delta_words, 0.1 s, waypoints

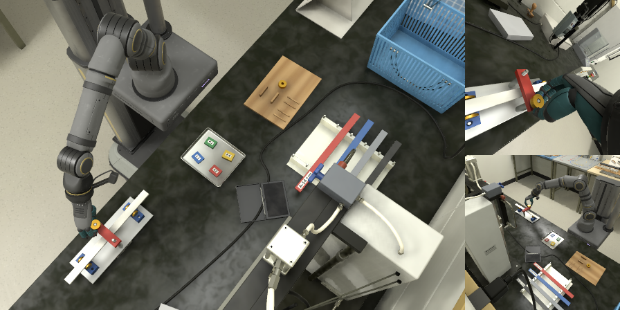R -361 1169 271, 0 100 3, -12 3 -99, 17, tips 9 26 104, 20 58 105, 5 53 104. Base. Camera 1222, 0 93 37, 100 0 0

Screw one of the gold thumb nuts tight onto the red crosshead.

R right 2 up 2 near 3 tipnear 1 cw 22 close 14t505511497i499496499m500497499 B501501500
